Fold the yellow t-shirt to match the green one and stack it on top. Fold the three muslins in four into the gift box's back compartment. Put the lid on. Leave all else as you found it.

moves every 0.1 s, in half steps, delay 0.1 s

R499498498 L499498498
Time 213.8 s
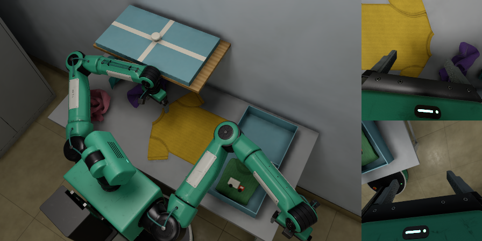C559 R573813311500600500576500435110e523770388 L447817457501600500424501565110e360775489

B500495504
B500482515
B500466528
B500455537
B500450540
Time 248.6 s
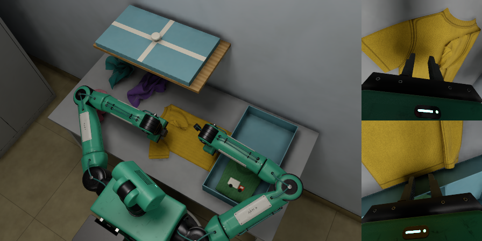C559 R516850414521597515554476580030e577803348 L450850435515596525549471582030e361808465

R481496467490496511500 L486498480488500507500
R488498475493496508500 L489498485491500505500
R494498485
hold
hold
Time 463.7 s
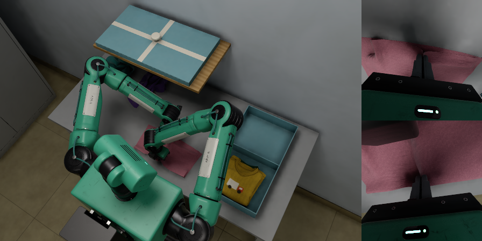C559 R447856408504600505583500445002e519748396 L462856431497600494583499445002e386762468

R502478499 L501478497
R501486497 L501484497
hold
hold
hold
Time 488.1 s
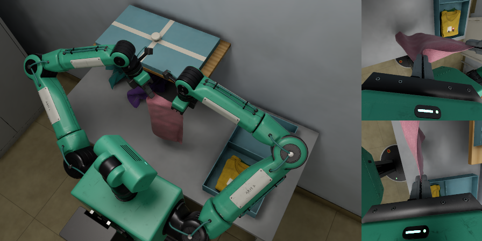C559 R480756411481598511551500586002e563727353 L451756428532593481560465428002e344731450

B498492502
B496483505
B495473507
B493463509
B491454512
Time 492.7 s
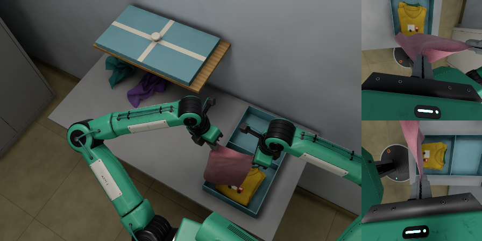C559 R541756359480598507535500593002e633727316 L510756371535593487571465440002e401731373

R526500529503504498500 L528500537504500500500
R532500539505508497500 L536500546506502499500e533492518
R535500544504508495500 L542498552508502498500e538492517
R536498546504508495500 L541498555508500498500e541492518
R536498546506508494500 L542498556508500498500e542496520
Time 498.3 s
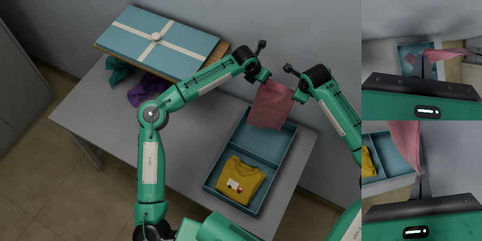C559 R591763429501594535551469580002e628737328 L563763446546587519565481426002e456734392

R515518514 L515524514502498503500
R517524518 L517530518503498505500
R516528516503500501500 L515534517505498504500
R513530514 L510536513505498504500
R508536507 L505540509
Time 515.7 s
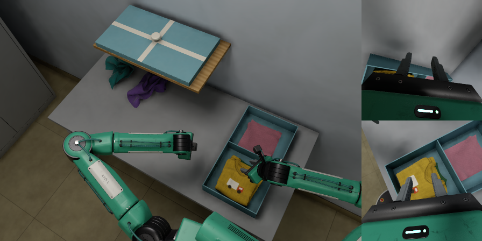C559 R542813376462580546575497566043e649765317 L483823404510593536512463592045e387752372

R482496478504504507500 L469500499498468492500
R483496480504504507500 L472500500499470491500
R484498481504502507500 L474502499499472491500
R488498484505502504500 L479500500499478494500
R493498488504502502500 L487498501500484496500
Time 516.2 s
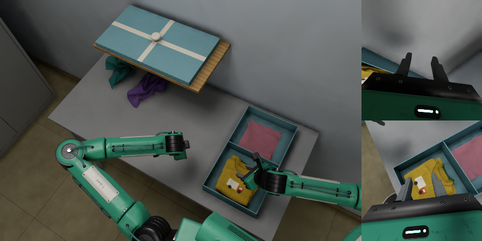C559 R537812371459576550577500564043e648767317 L475823404508593537482465592045e380756366

R496498493 L493498500499490498500
hold
L501498497500500500500
hold
hold
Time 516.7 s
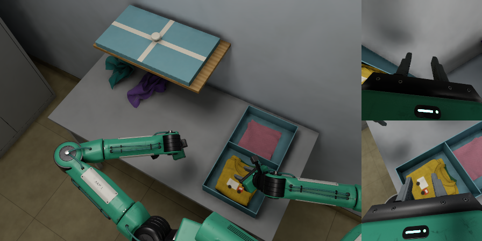C559 R536812370458575552578500563043e648768318 L473824404507593537474466591045e379758365

hold
R502500496
hold
hold
hold
B500502499
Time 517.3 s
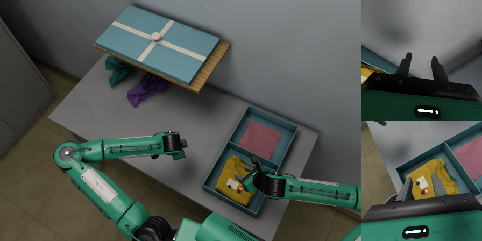C559 R536812370458575552578500563043e648768318 L473823404507593537474466591045e379758365

R502498499 B501509498
B502519496
B503530493
B503539490
B504547488
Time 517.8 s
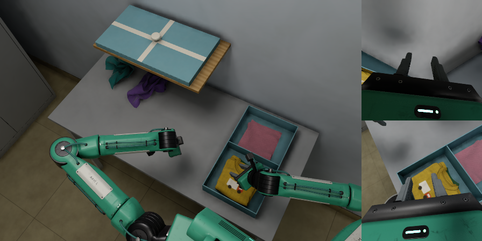C559 R530812373459575553579500562043e642768319 L467823409508593537476466591045e373758370

B505553487
B506559486
B507564484
B507567483
B507568483
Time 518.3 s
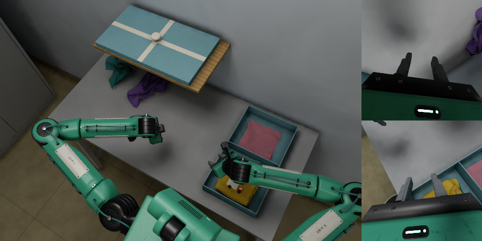C559 R507812386462575555582500557043e619768326 L447823425510593536481466592045e353758390

B507568483
B507566484
B506563485
B505557486
B505551487
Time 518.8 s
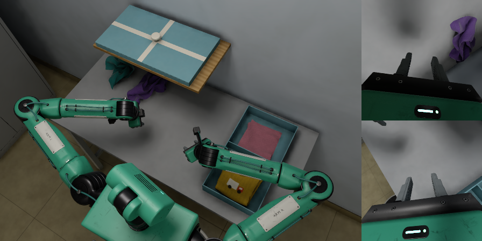C559 R483812403466575557585500552043e590768336 L425824446512593535486466593045e329758416

B505544489
B504535491
B502526494
B501517496
hold
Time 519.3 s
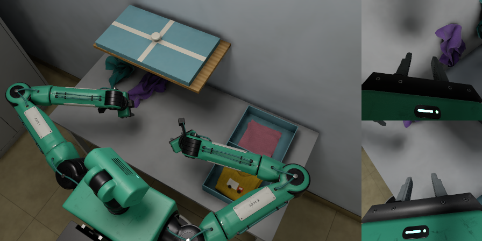C559 R470813413468575558587500549043e573768342 L414824457513593535489466594045e315757433

hold
L503498498
hold
hold
hold
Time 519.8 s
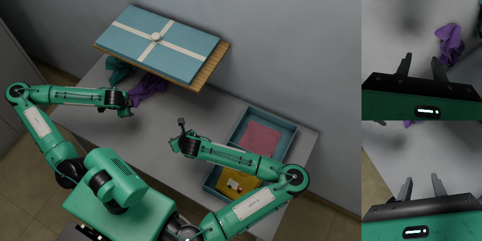C559 R470812413468575558587500549043e572768343 L414823458513593535490466594045e314757435

hold
hold
L492504507498498497500
L481510518498494492500
L468516533495490487500e458544471
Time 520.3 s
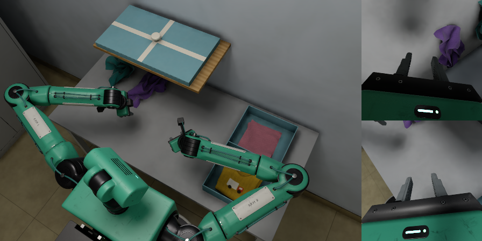C559 R470812413468575558587500549043e572768343 L412824459514593534488467594045e313758434

L461522541494488485500e452550465
L456526547494488482500e456546461
L455526550493486481500e457534458
L455524550493486481500
L456524551493486481500
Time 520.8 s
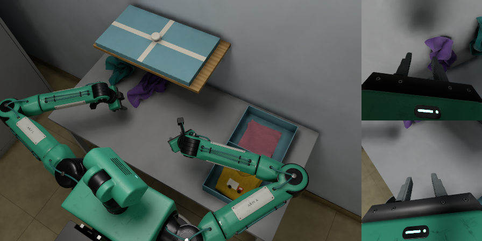C559 R470812413468575558587500549043e572768343 L401831472525592531472477593045e301770424

L454526552493486481500
L453526551493486481500
L456524547494486482500
L459520545493486483500
L468516537495490487500
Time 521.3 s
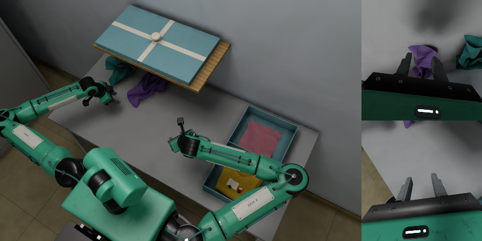C559 R470812413468575558587500549043e572768343 L389839486537588529457489590045e294776415

L477512525497492490500
L488504512
hold
hold
hold
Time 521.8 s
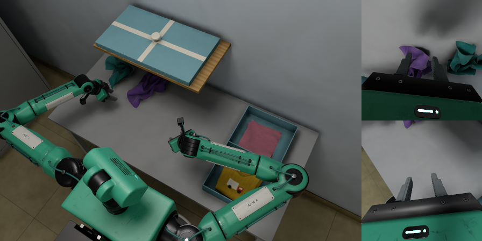C559 R470812413468575558587500549043e572768343 L384841491541587528453494588045e293777414

hold
hold
L501498495
hold
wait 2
L511498498498504504497
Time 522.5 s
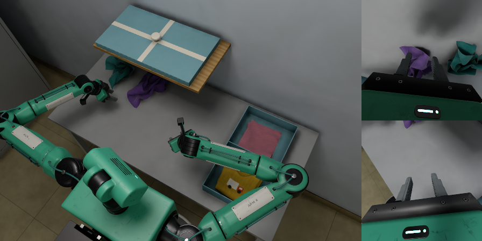C559 R470812413468575558587500549043e572768343 L384841491541587528453494588045e293777414

L523502500496508509500
L538508501496512516500
L545512502493514520500
L547516501491516524500
L547518501491518524497
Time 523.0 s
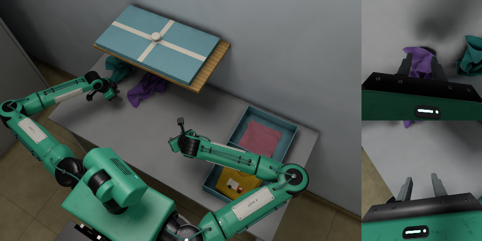C559 R470812413468575558587500549043e572768343 L393844492532593520463493592042e301773424

L545520502491518524500
L545524502491518524500
L545526502491516524500e582492561
L544528500489516525500e584500557
L537532499488516523500
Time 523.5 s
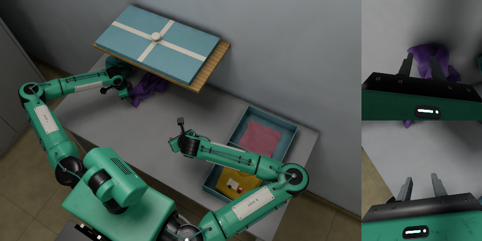C559 R470812413468575558587500549043e572768343 L405851493512599507480495598039e320767441

L528534500489512520497
L513532499493508511497
L503524498
L498514497500500500500
hold
